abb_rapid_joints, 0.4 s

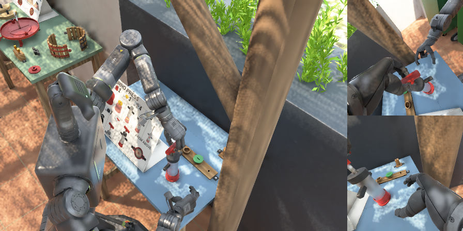R joints 42 44 -76 111 45 -21 74, 377 14 69, -22 79 -58, 97 26 -1, 79, tips 15 0 124, 24 93 126, 7 94 125, -10 40 66, -21 39 60. L joints 122 60 -121 138 72 -47 45, 345 141 231, 1 -1 -100, -76 66 -1, 18, tips 14 -30 125, 24 -63 125, 7 -63 126, -10 -43 56, -22 -42 51. Torso joints 381. Base. Camera 298 -715 1352, 3 68 -74, 100 -3 2
T_ROB_R: MoveAbsJ [42.2,44.5,-76.1,111.2,45.1,-20.6,74.4], vmax, fine, tool0;
T_ROB_R: g_MoveTo 78.7;
T_ROB_R: Set_thumb [15.2,-0.2,124.1];
T_ROB_R: Set_index [24.1,93.2,125.6];
T_ROB_R: Set_middle [6.5,93.9,125.4];
T_ROB_R: Set_ring [-9.6,40.1,65.8];
T_ROB_R: Set_little [-21.0,39.3,59.8];
T_ROB_L: MoveAbsJ [122.5,59.9,-120.8,138.3,72.5,-47.2,45.1], vmax, fine, tool0;
T_ROB_L: g_MoveTo 17.6;
T_ROB_L: Set_thumb [14.4,-30.4,124.5];
T_ROB_L: Set_index [23.6,-63.3,125.1];
T_ROB_L: Set_middle [6.6,-62.8,126.0];
T_ROB_L: Set_ring [-10.3,-43.2,56.1];
T_ROB_L: Set_little [-21.7,-42.0,51.1];
Set_torso [381.0];
Set_base [0.0,0.0,0.0];

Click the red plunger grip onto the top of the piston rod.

T_ROB_R: g_MoveTo 78.9;
T_ROB_R: Set_thumb [15.2,-0.1,124.1];
T_ROB_R: Set_index [24.1,93.1,125.6];
T_ROB_R: Set_middle [6.6,93.7,125.3];
T_ROB_R: Set_ring [-9.6,40.0,65.6];
T_ROB_R: Set_little [-21.7,39.4,59.4];
T_ROB_L: MoveAbsJ [122.5,59.9,-120.8,138.2,72.5,-47.1,45.0], vmax, fine, tool0;
T_ROB_L: g_MoveTo 24.1;
T_ROB_L: Set_thumb [14.7,-26.9,124.8];
T_ROB_L: Set_index [23.5,-67.8,125.5];
T_ROB_L: Set_middle [6.4,-67.0,126.1];
T_ROB_L: Set_ring [-10.4,-43.4,55.8];
T_ROB_L: Set_little [-21.9,-41.8,51.6];
